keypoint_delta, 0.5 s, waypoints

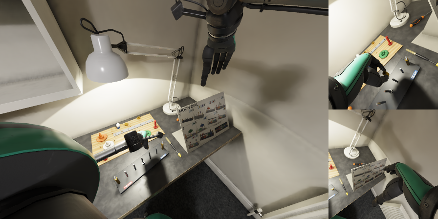R 146 147 369, 0 100 0, 47 0 88, 96, tips 15 -12 123, 21 106 124, 4 106 125, -13 107 122, -28 104 102. L -108 538 356, 11 99 2, 21 -1 -98, 3, tips 15 -34 124, 16 -59 125, 6 -45 62, -10 -43 56, -22 -41 51. Base. Camera 672, -1 62 78, 100 2 0

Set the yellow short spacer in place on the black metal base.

R500500500 L506510492500499504502499495t501488497i502512496m500500500r500500500l501500501 B500500500
